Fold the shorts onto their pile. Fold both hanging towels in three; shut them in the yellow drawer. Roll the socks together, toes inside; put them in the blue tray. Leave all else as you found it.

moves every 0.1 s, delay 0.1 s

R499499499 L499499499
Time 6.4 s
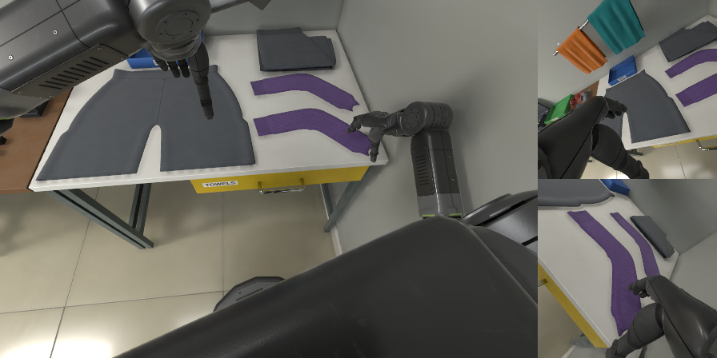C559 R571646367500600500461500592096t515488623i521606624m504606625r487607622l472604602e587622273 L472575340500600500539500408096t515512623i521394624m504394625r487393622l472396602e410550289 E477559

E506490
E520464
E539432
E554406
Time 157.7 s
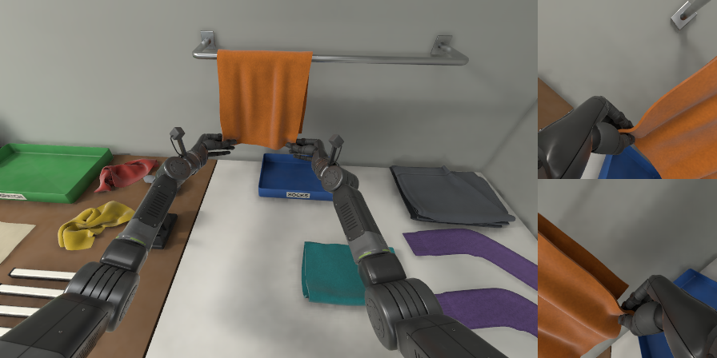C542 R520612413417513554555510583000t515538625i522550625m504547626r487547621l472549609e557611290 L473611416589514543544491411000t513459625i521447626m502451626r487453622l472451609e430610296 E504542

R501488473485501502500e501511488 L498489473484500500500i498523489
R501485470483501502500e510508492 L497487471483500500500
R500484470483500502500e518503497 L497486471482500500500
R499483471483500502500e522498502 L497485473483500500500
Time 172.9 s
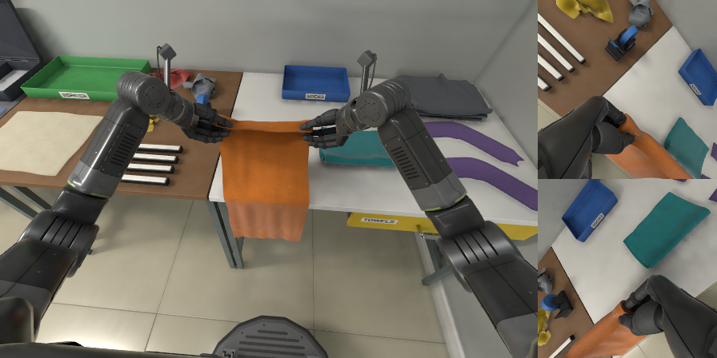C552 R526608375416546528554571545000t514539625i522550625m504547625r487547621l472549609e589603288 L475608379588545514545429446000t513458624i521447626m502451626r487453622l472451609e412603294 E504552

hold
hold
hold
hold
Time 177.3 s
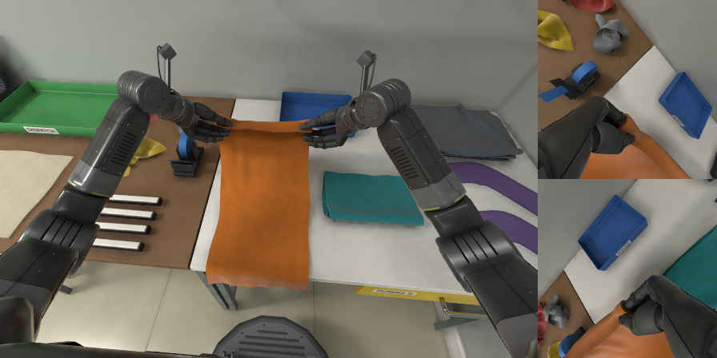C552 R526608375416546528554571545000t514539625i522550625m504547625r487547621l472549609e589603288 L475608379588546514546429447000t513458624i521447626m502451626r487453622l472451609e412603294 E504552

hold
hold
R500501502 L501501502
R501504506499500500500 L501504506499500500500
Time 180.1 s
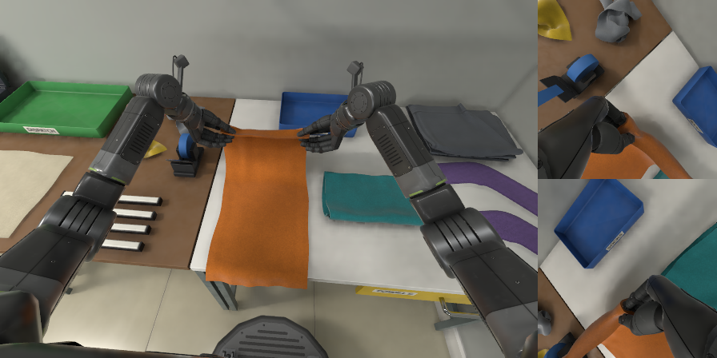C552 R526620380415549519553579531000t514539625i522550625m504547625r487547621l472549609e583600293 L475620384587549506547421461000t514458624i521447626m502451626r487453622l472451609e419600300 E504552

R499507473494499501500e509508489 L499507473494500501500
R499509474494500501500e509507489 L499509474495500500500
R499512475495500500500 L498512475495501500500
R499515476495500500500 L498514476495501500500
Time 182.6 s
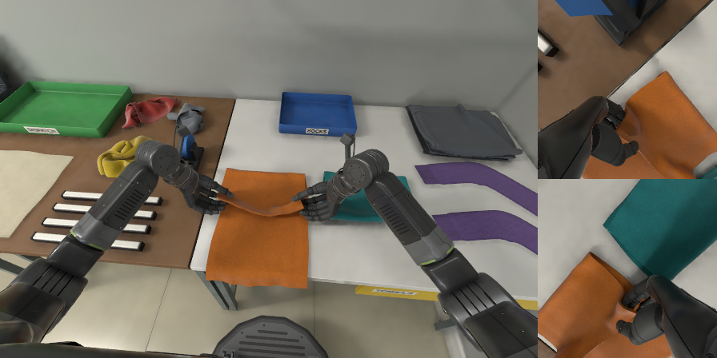C552 R523646344414550506551585511029t515525624i521568626m504570626r487565621l472570610e590617271 L472646348586550494549415481027t515475624i521431625m504433625r487433622l471432610e407614277 E504552

Lm500498500l501497500
Rt500501500m500499500 Lt500499500
Lt500499500
Ri500499500
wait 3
R504499499 L496499499
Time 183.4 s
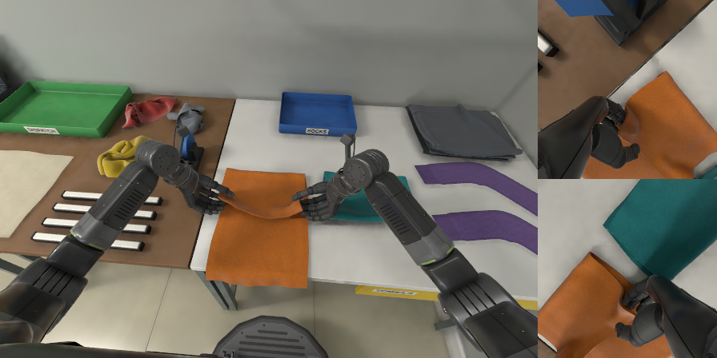C552 R523646344414550506551585511031t515524624i521570625m504570626r487570621l473572609e590617271 L472646348586550494549415481031t515477624i521430625m504430625r487430621l472428609e407614277 E504552

R510499498 L491498499
R517498497 L484498499
R523497495 L478497499
R523496494502500499500 L477496497501500501500
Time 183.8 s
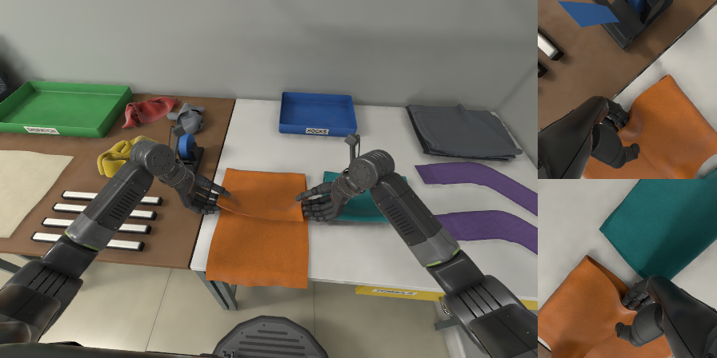C552 R527646343414550506551585511031t515524624i521570625m504570626r487570621l473572609e593616269 L469646348586550494549415481031t515477624i521430625m504430625r487430621l472428609e405613276 E504552

R521494492504500498500 L479493495504500501500
R517489489508501497500 L482489491509499502500
R513485485512502495500 L485485486513499503500
R508481481513501495500 L490481482514499503500
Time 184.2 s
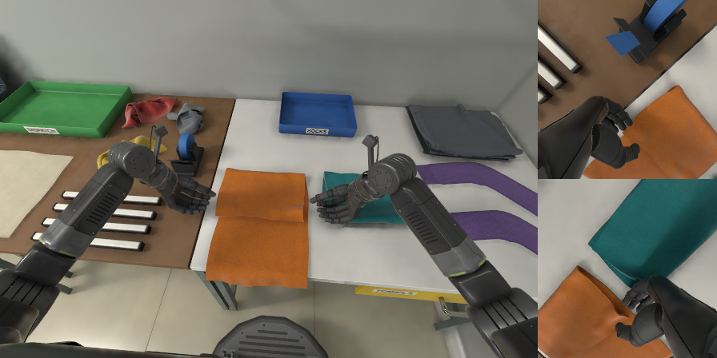C552 R536644340415552510553583516031t515524624i521570625m504570626r487570621l473572609e600615263 L459644346585552498550417476031t515476624i521430625m504430625r487430621l472428609e398611270 E504552

R505479480512501496500e518495480 L493479481512499503500
R503483484509501497500 L496483485509499502500
R501490490505501498500 L499489491506499501500
R500495496502500499500 L500495496
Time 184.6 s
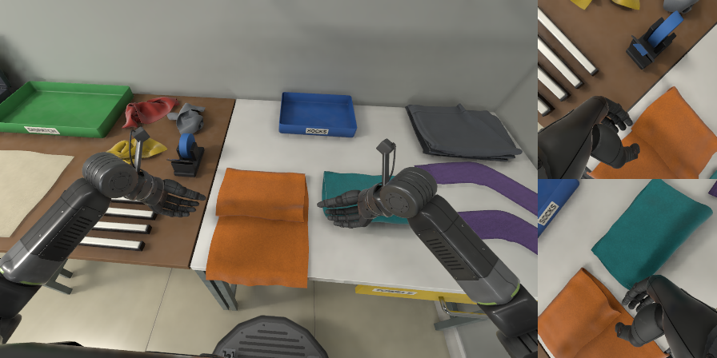C552 R539636334419555521559575529031t515524624i521570625m504570626r487570621l473572609e607614256 L456636340583555509554425463031t515476624i521430625m504430625r487430621l472428609e390608260 E504552

hold
hold
hold
hold
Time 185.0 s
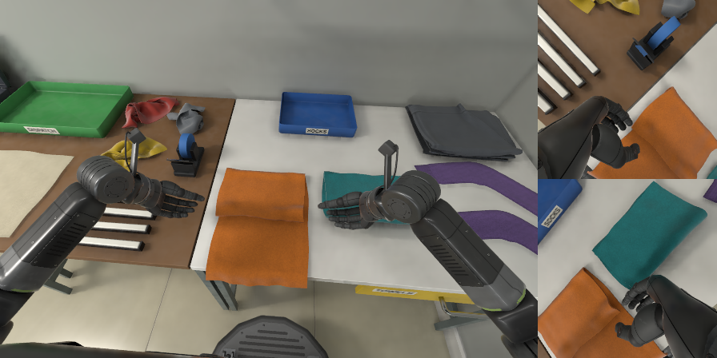C552 R539635332420556522560574530031t515524624i521570625m504570626r487570621l473572609e608613254 L455635339583555510555426461031t515476624i521430625m504430625r487430621l472428609e389608258 E504552

hold
R500500501
L500500501
hold
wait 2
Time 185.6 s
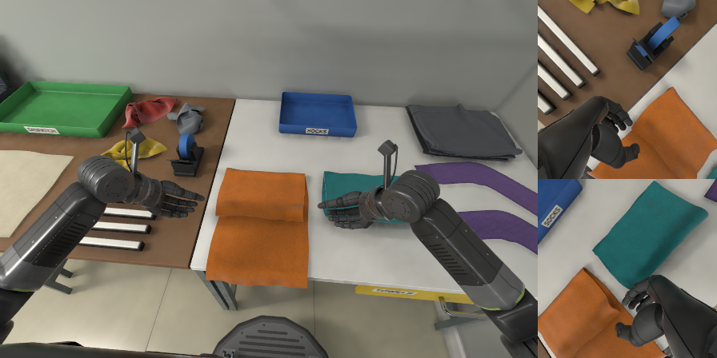C552 R539635333420555522560574530031t515524624i521570625m504570626r487570621l473572609e607613254 L455635339583555510554426461031t515476624i521430625m504430625r487430621l472428609e389608258 E504552

Re494506497
Re481516493
R500500500e471523490
Re466524490
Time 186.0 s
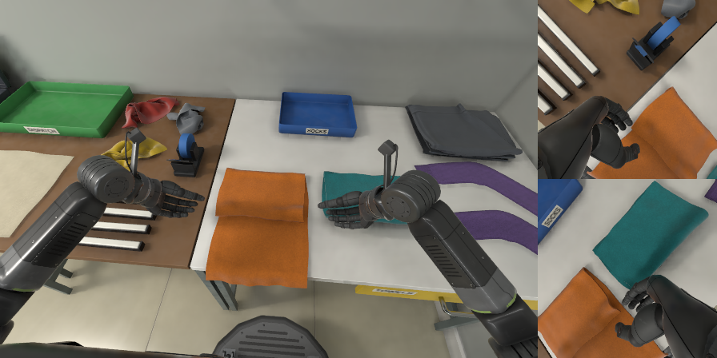C552 R539635333420555522560574530031t515524624i521570625m504570626r487570621l473572609e604617253 L455635339583555510555426461031t515476624i521430625m504430625r487430621l472428609e389608258 E504552

Re464522491
Re462520492
Re461517493
Re459515494 L501500500
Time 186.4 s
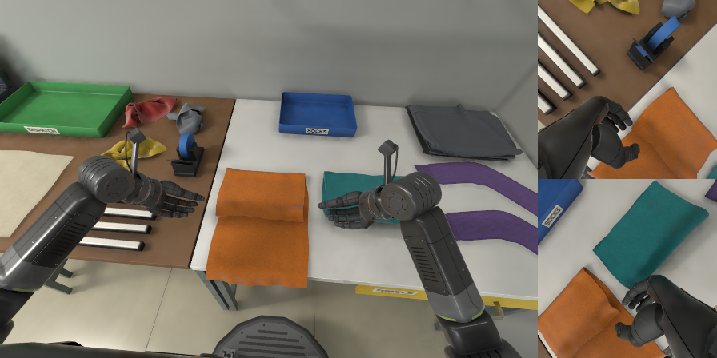C552 R539635333420555522560574530031t515524624i521570625m504570626r487570621l473572609e589626250 L455635339583555510555426461031t515476624i521430625m504430625r487430621l472428609e389608258 E504552

Rt500498500i500502500m500502500r500502500l500503500e461512496 Lt500503500i500498500m500497500r500497500l500497500
R500500500501499499500t500492500i500508500m500507500r500508500l500508500 L501499500501501501500t500508500i500492500m500492500r500492500l500492500
R501500500503498498500t500487500i500513500m500512500r500513500l500513500 L501499500503503502500t500512500i500488500m500488500r500488500l500488500
R501499500506495497500 L501499500506506503500t500510500i500490500
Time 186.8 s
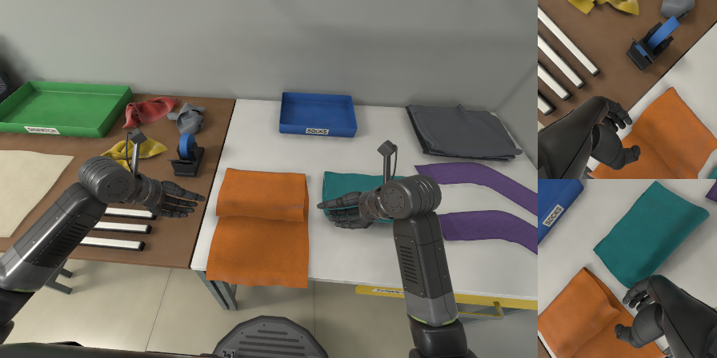C552 R539635333420556522560574532041t515519624i521575625m504575626r487575621l473578609e575631248 L456635339582556510555427460041t515481624i521425625m504425625r487424621l472422610e390608258 E504552

R501499499508492496500l500505500 L501499500508508503500
R500499499510490494500 L501498499511510504500m500498500
R500499499512489493500 L501499498513511505500l500499500
R500499498513488493500 L501499498513512506500
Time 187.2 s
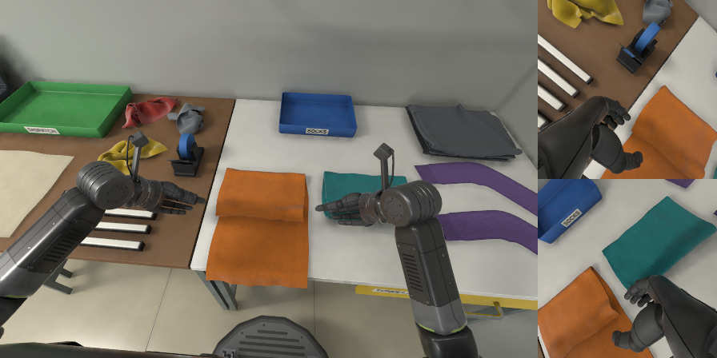C552 R539635332422559519560564548057t515511624i521583625m504583626r487583621l473585609e579630245 L456635339580559507552436443057t515489624i521417625m504417625r487417621l472415610e388607256 E504552

R500499497512488493500 L501499497513512506500
R500499497512488493500e518496489 L501499496513512505500
R500499496512488493500 L501499496513512505500
R500500495512488493500 L501499496514512505500
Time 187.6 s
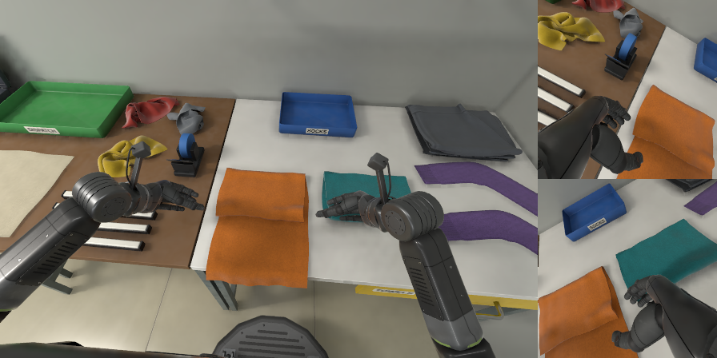C552 R538635331425564517555547569057t515511624i521583625m504583626r487583621l473585609e585629240 L456635337576564505544453424057t515489624i521417625m504417625r487417621l472414610e385604252 E504552

R500499495513488493500 L501499495513512505500
R499499494513487493500 L501499494513512506500
R499500494512488493500 L501499494513512506500
R500500494512488493500 L501499493513512505500
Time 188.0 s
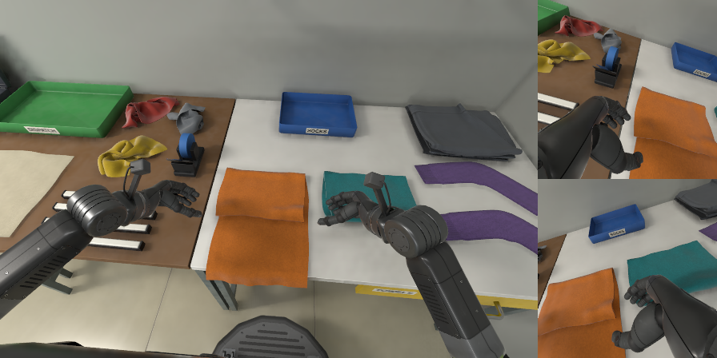C552 R538635329430569515545527585057t515511624i521583625m504583626r487583621l473585609e592627235 L456635335572570505532473409057t515489624i521417625m504417625r487417621l472414610e381600248 E504552

R500500493512488493500 L501499493513512505500
R499500492512488493500 L501500492513512505500
R499500492512488493500 L501500492513512505500
R499499492512488493500 L501500491513512505500
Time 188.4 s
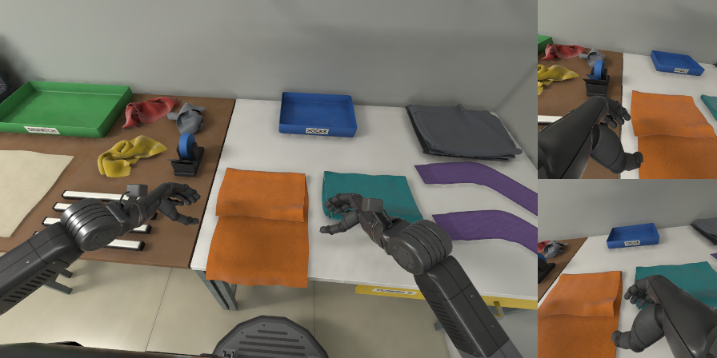C552 R538635325435574516530506595057t515511624i521583625m504583626r487583621l473585609e598623229 L455635331567574506516494401057t515489624i521417625m504417625r487417621l472414610e377595244 E504552

R499500491512488493500 L501500491513512506500
R499500491512488493500 L501500491513512506500
R499500491512488493500 L501500491513512505500
R499500491512488493500 L501500490513513505500
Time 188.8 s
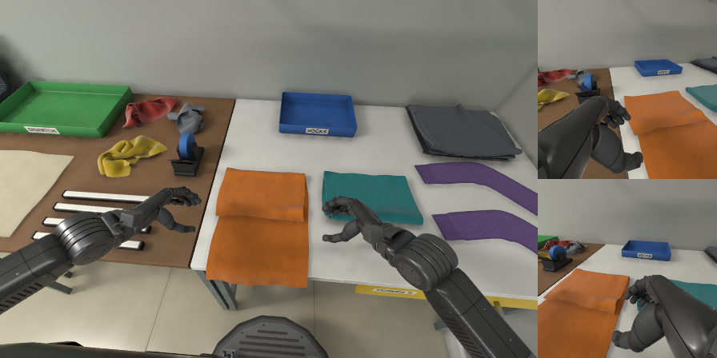C552 R537635321440578519512486598057t515511624i521583625m504583626r487583621l473585609e605618224 L455635327562578510498514401057t515489624i521417625m504417625r487417621l472414610e374589241 E504552

R498501490512487493500 L501500490513513505500
R498501490512488494500 L501500490513512505500
R499501489512488494500 L501501489513512505500
R499500489512488493500 L500501489513512506500
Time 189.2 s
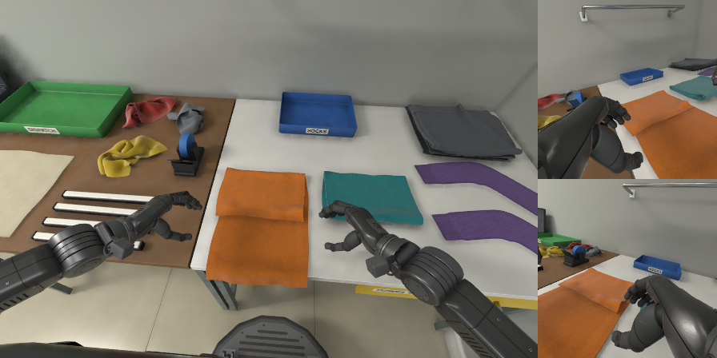C552 R536636317445580523492468594057t515511624i521583625m504583626r487583621l473585609e613612222 L455636323558580514478533408057t515489624i521417625m504417625r487417621l472414610e371583241 E504552

R498500489512488493500 L501501489513512506500
R498501488513491493500 L501501488513509505500
R498502487513495494500 L502501486514504503500
R495503483515501496500 L504502482515498502500
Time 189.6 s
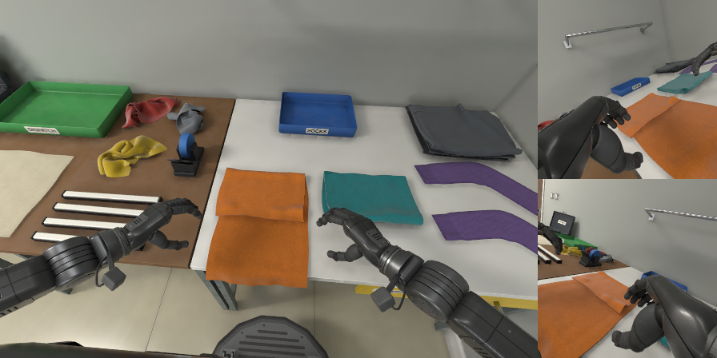C552 R536636312450581530474452584057t515511624i521583625m504583626r487584621l473585609e618605219 L455636318554581522462547421057t515489624i521417625m504417625r487417621l472414610e369579239 E504552

R492504479516506497500 L505504478516494501500
R490506475516509497500 L506506474516491501500
R488508474516510497500 L507508472516490501500
R487511473516510497500 L510510472516491501500
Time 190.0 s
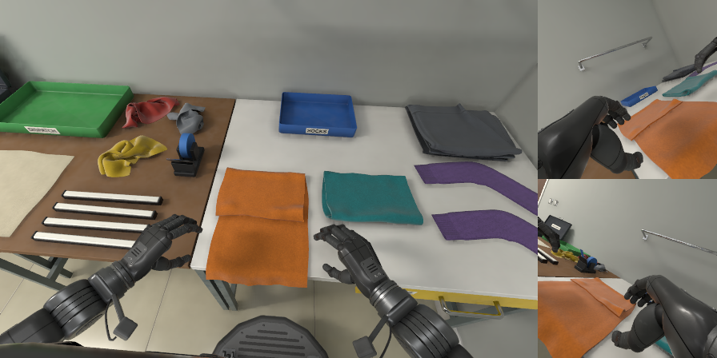C552 R532638303457573553478435573057t515511624i521583625m504583626r487584621l473585609e604611199 L457638309550574546468565431057t515489624i521417625m504417625r487417621l472414610e381592215 E504552

R486512474516509498500 L511512473516491500500
R486514475515509498500 L511514474516491500500
R486515477515509497500 L511515475516491500500
R487518479515508498500 L511518477515492499500e551509474
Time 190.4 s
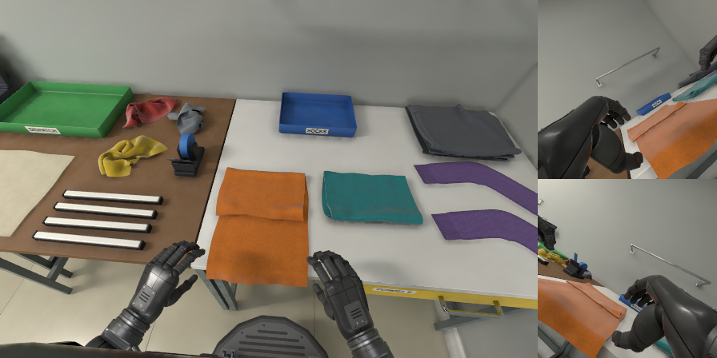C552 R527643293469560574484420558057t515511624i521583625m504583626r487584621l473585609e574609178 L461643298541560569476580445057t515489624i521417625m504417625r487417621l472414610e404600192 E504552

R488521483515507500500e465499496 L510521481514493498500
R490527487513505501500e485509508 L509527486512495498500
R493530491511503502500e499516516 L508531490510497497500
R496526495507502502500e504516516 L506526494507499497500
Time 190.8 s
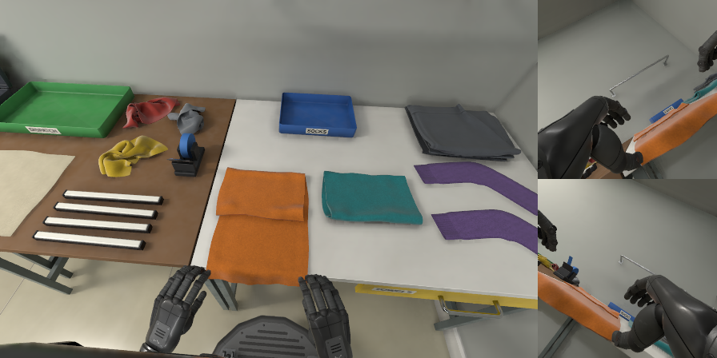C552 R522652286477543587489410542057t515511624i521583625m504583626r487584621l473585609e558609175 L465652290535543583483590460057t515489624i521417625m504417625r487417621l472414610e423605185 E504552

R498518498504501502500e504511512 L503517497504499498500e504510509
R499508499502500501500e503505506 L501508499
hold
hold
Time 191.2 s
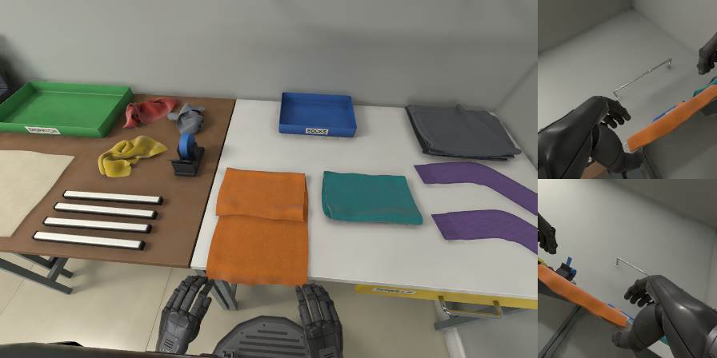C552 R521659284478537590491407536057t515511624i521583625m504583626r487584621l473585609e559614181 L466659288535537586486593466057t515489624i521417625m504417625r487417621l472414610e426611189 E504552

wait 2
R500500501
R500500502 L500500502
R501500502
R501500502
hold
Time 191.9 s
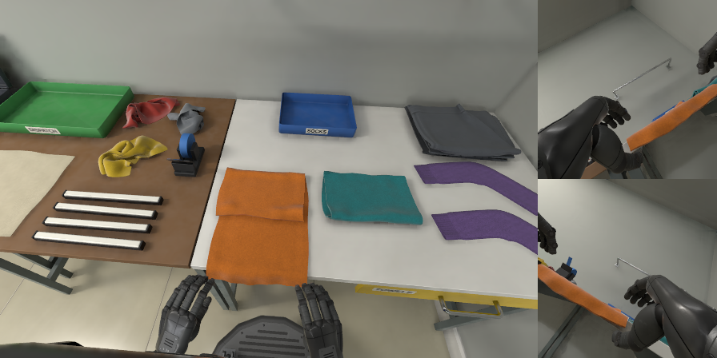C552 R521659285478537590491407536057t515511624i521583625m504583626r487584621l473585609e559614181 L466659289535538586486593465057t515489624i521417625m504417625r487417621l472414610e426611189 E504552

hold
R498502507e503504505 L503502507
R497505514e507509511 L506505513
R497504518e509511514 L507504517e499510512
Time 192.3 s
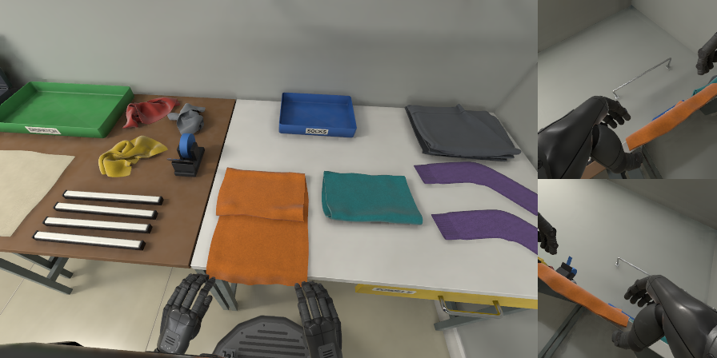C552 R521659287478537590491407536057t515511624i521583625m504583626r487584621l473585609e560615182 L466660291535538586486593465057t515489624i521417625m504417625r487417621l472414610e426611190 E504552

R498502518e509509513 L506502517e493508513
R498500517e505507511 L504500517500500500500
R498499516e501506509 L504499516
R499499510 L502499510
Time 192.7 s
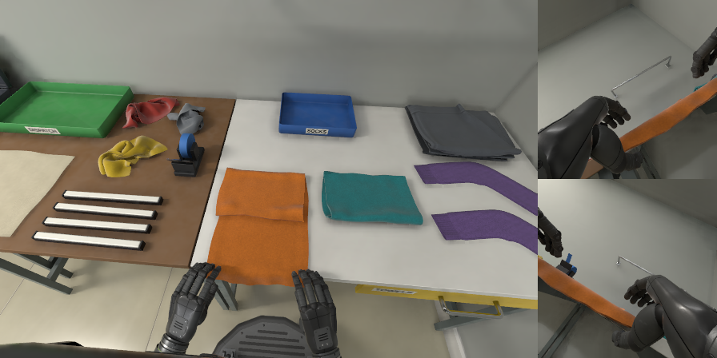C552 R519660294478537590491407536057t515511624i521583625m504583626r487584621l473585609e563619188 L469660297535537586486593465057t515489624i521417625m504417625r487417621l472414610e425615195 E504552

L501499504
hold
hold
hold
hold
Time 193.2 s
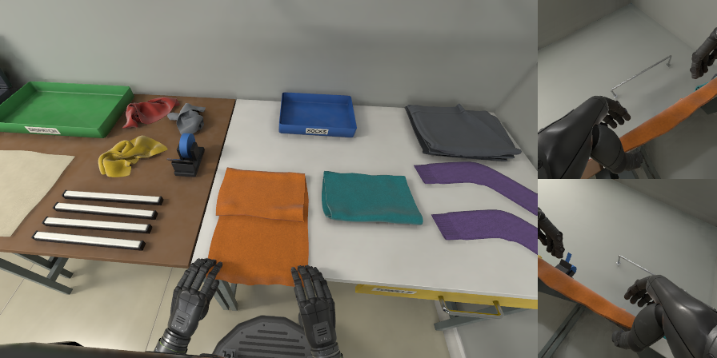C552 R519660295478537590491407536057t515511624i521583625m504583626r487584621l473585609e563620189 L469660299535537586486593465057t515489624i521417625m504417625r487417621l472414610e426616196 E504552

R501497501t500507500i500495500m500495500r500495500l500494500 L500497500t500494500i500505500m500505500r500505500l500504500
R500495500 L500495500
Ri500495500m500495500r500495500l500495500 Li500505500m500505500r500505500
R500499500t500504500i500495500m500494500r500495500l500494500 Lt500496500i500505500m500505500r500505500l500503500
Rt500504500i500495500m500494500r500495500l500494500 L501499501t500496500i500505500m500505500r500505500l500503500
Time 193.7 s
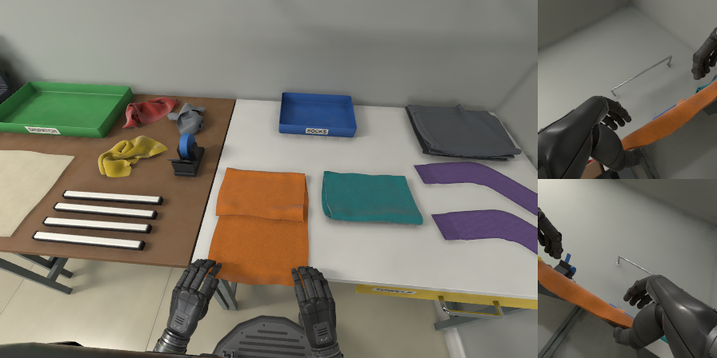C552 R519659295478537590491407536046t515517624i521578625m504578626r487579621l473579609e563620189 L469659299535537586486593465047t515484624i521422625m504422625r487422621l472418610e425616196 E504552

Ri500495500m500494500r500495500l500495500 Li500505500m500505500r500505500l500503500
Rt500504500i500495500m500494500r500495500l500495500 Lt500496500i500505500m500505500r500505500l500503500
Rt500504500i500495500m500494500r500495500l500495500 Lt500496500i500505500m500505500r500504500l500504500
Rt500504500i500495500m500494500r500496500l500495500 Lt500496500i500505500m500505500r500504500
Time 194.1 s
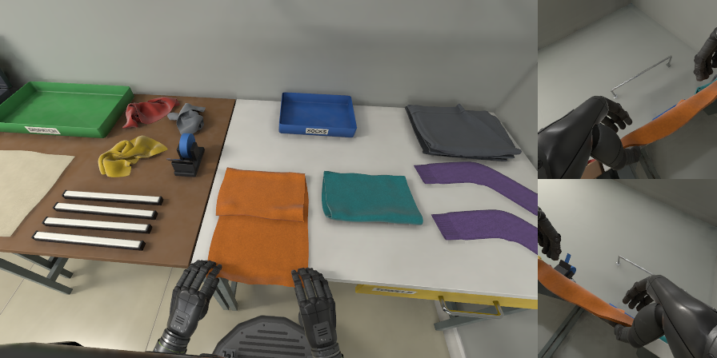C552 R519659295478537590491407536035t515521624i521572625m504570626r487572621l472573609e563620189 L469659299535537586486593465037t515480624i521428626m504428625r487428621l472422610e425616196 E504552

Rt500505500i500495500m500494500r500496500l500495500 Lt500496500i500506500m500505500r500504500l500504500
Rt500505500i500495500m500494500r500496500l500495500 Lt500496500i500506500m500505500r500504500l500504500
Rt500505500i500495500m500494500r500496500l500495500 Lt500496500i500506500m500505500r500504500l500504500
Rt500505500i500495500m500494500r500496500l500495500 Lt500496500i500506500m500505500r500504500l500505500
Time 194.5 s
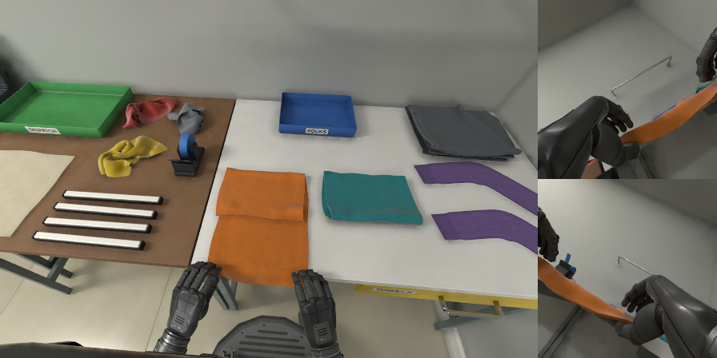C552 R519659295478537590491407536023t515526625i521565625m504563626r487567621l472566609e563620189 L469659299535537586486593465025t515476624i521435626m504435625r487433621l472427610e425616196 E504552

Rt500505500i500495500m500494500r500496500l500495500 Lt500496500i500506500m500505500r500504500l500505500
Rt500505500i500495500m500494499r500496500l500495500 Lt499496500i500506500m500505500r500504500l500506500
Rt500505500i500495500m500494499r500496500l500495500e508501502 Lt499495500i500506500m500505500r500504500l501506500
Rt500505500i500495500m500494500r500496500l500495500e520503507 Lt500495500i500506500m500505500r500504500l501506500
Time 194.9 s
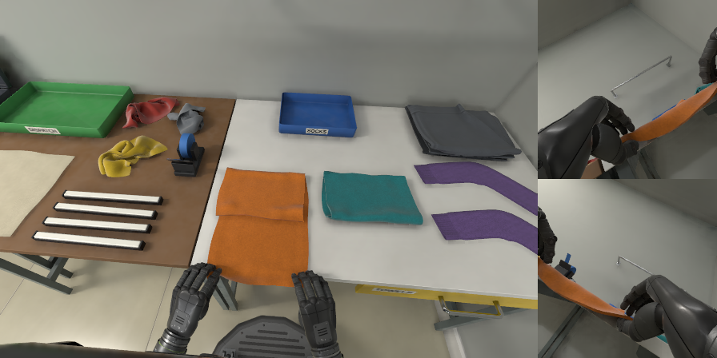C552 R519659295478537590491407536010t515532625i521559625m504555626r487562621l472560609e563620189 L469659299535537586486593465014t515471624i521443626m504441626r487438621l472433610e426616196 E504552

Rt500505500i500495500m500494500r500496500l500495500e528504512 Lt500495500i500507499m500506500r500504500l500506500
R501500501t500506500i500494500m500493499r500495500l501495500e529503515 Lt500495500i500507499m500506500r500504500l500506500
Rt500507499i500494499m500497498r500495500l501495500e528503517 Lt500494499i500506498m500506499r500505500l500506500
Rt500509499i500492498r500495500l500496500e527503519 Lt500493499m500507499r500505500l500506500
